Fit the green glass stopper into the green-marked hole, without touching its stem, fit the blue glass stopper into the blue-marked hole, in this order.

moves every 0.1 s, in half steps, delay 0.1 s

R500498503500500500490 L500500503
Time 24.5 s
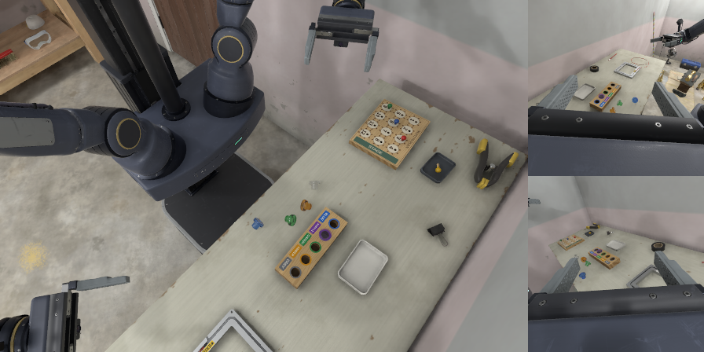C561 R442628255597514518516514402110e381568303 L534607368475516404403500525110e490551447

R511500509501498504500
R525504521503494513480
R545508535507490523500
R561512548510488531470
R573516559511488535500
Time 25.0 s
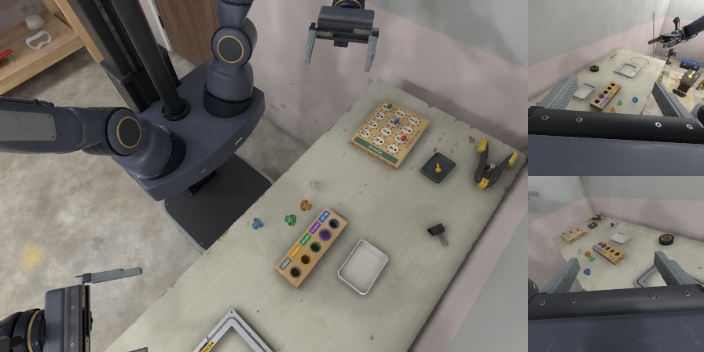C561 R449630260594525524519520404110e384565304 L534608368475516405403500525110e490551447

R577518561512490537461 L498498501
R581520562512494537500
R584522565511496538474
R584524565511498538500
R581526565509502539491
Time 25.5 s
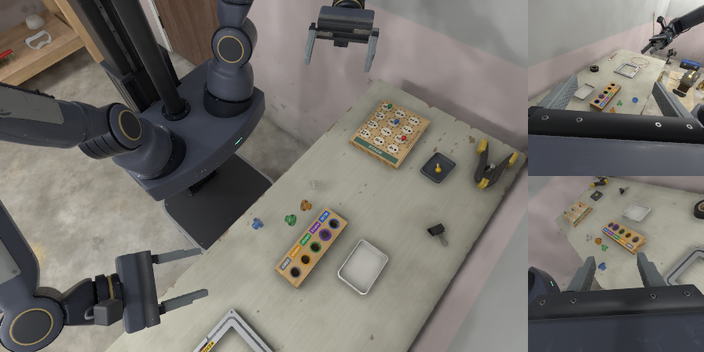C561 R470635276579551534516536408060e390560310 L534607368475516405403500525110e490551447

R581528565509506539500
R580528564507508539490
R576530559507510539500
R570530556504510539500
R566532554501512538500
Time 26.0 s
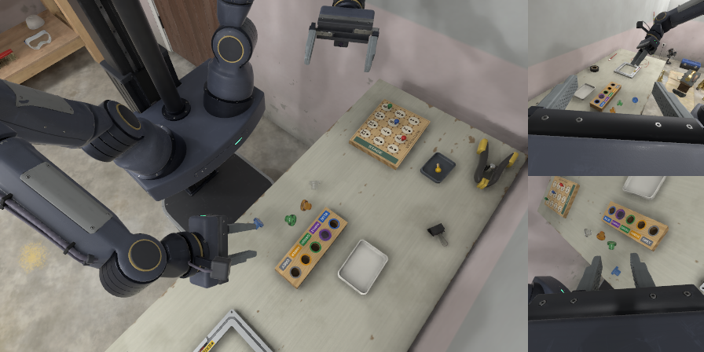C561 R491643291559573535497546411041e400559309 L534607368475516404403500525110e490551447

R561532553498512538500
R556532547497512537500
R549532543495512538500
R541534536494512539500
R535534533492512538500e597506538
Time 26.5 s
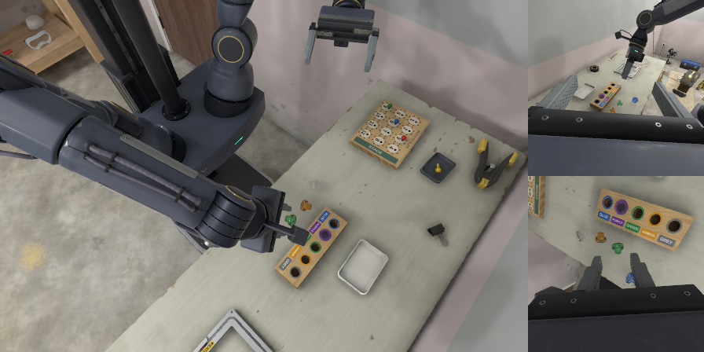C561 R505651303537588529475540412041e420560309 L534607368475516404403500525110e490551447

R529536528491510536500e613502572
R523534525490510537500e623506603
R518532521487508537500e622518614
R511532517486506536500e614536613
R507530512486504533500e601546601
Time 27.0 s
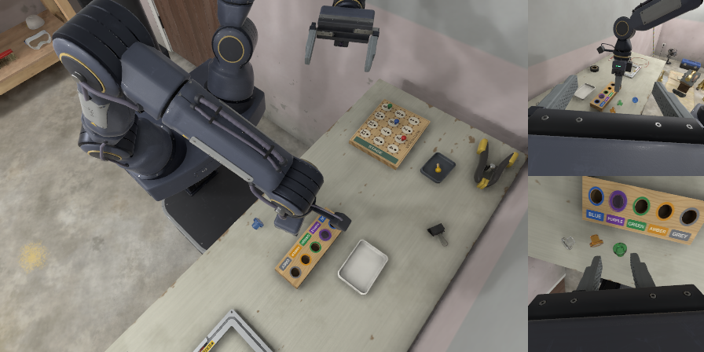C561 R513662310504598518456518412041e449562328 L534607369475516404403500525110e490551447

R502526506489504530500e581552581
R498518504491504523500e558544556
R496512501493502514500e535532536
R497504500497500505500e517516517
hold
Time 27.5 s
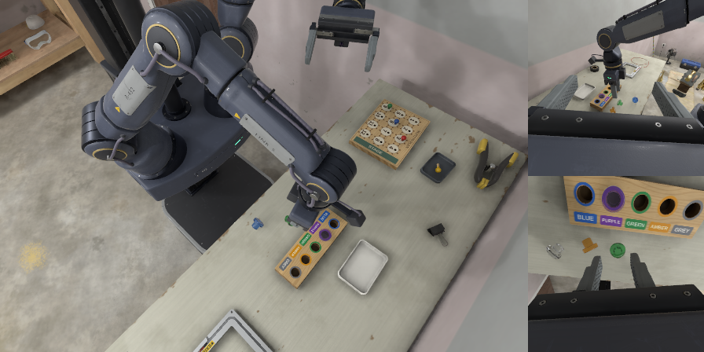C561 R514667312484598510451501413041e468573347 L534608369475516404403500525110e490551447

hold
R497500500500500500500
hold
hold
R494498500
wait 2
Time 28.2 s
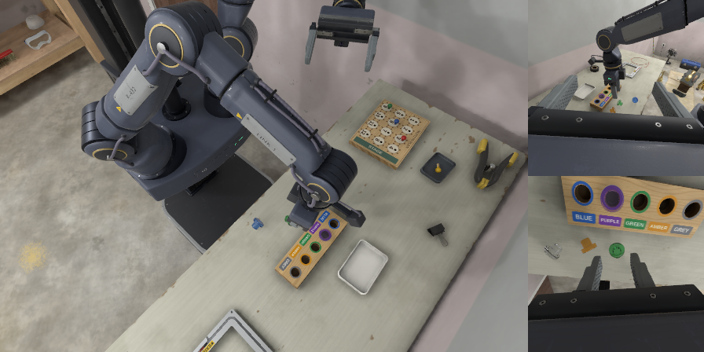C561 R514667312483598510451500413041e468574348 L534608369475516404403500525110e490551447

hold
R494520502e512512508
R491540502e523524518
R490554503e530534527
R491556502e528534521
R491544502
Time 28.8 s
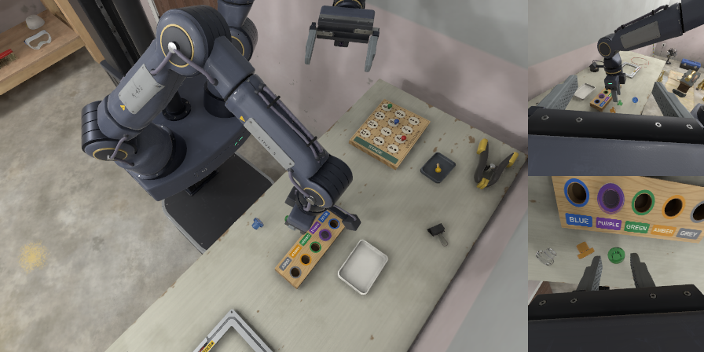C561 R513672312483598510451500413041e472577351 L534608369475516404403500525110e490551447

R493526501
R496510501
hold
hold
R497498500500500500460
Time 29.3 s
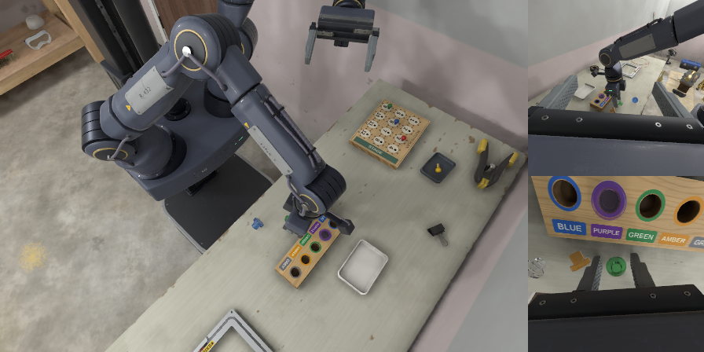C561 R512681312483598510451500413041e475581353 L534608369475516404403500525110e490551447

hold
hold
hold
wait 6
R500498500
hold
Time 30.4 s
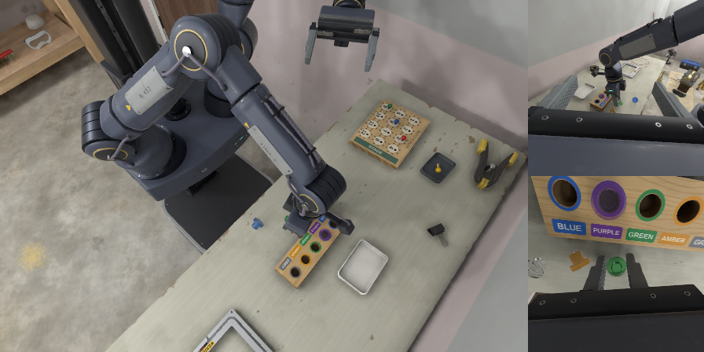C561 R512681312483598510451500413029e475581353 L534608369475516404403500525110e490551447

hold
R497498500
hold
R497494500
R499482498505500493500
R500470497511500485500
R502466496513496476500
